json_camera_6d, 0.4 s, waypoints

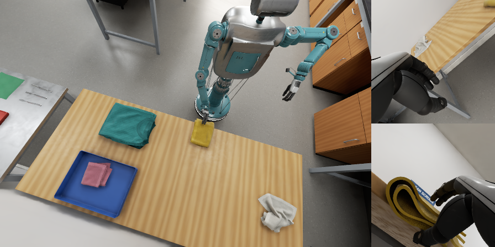R 143 2 1176, -29 94 -18, 2 -18 -98, 69, tips 16 5 125, 21 89 125, 4 89 126. L 744 -202 1102, -12 51 85, 26 -81 52, 29, tips 15 -25 124, 21 -69 125, 4 -69 125. Base. Camera 1887, 7 -36 -93
{"right": {"position": [0.143, 0.002, 1.176], "rotation": [0.958, 0.285, -0.032, 0.022, -0.182, -0.983], "gripper": 0.069, "thumb": [0.016, 0.005, 0.125], "index": [0.021, 0.089, 0.125], "middle": [0.004, 0.089, 0.126]}, "left": {"position": [0.744, -0.202, 1.102], "rotation": [-0.958, -0.285, 0.033, 0.259, -0.812, 0.523], "gripper": 0.029, "thumb": [0.015, -0.025, 0.124], "index": [0.021, -0.069, 0.125], "middle": [0.004, -0.069, 0.125]}, "base": [0.000, 0.000, 0.000]}

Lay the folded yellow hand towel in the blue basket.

{"right": {"position": [0.148, -0.013, 1.168], "rotation": [0.958, 0.284, -0.031, 0.022, -0.183, -0.983], "gripper": 0.069, "thumb": [0.016, 0.004, 0.125], "index": [0.021, 0.089, 0.126], "middle": [0.004, 0.089, 0.126]}, "left": {"position": [0.744, -0.202, 1.102], "rotation": [-0.958, -0.285, 0.033, 0.259, -0.812, 0.523], "gripper": 0.029, "thumb": [0.015, -0.025, 0.124], "index": [0.021, -0.069, 0.125], "middle": [0.004, -0.069, 0.125]}, "base": [0.000, 0.000, 0.000]}
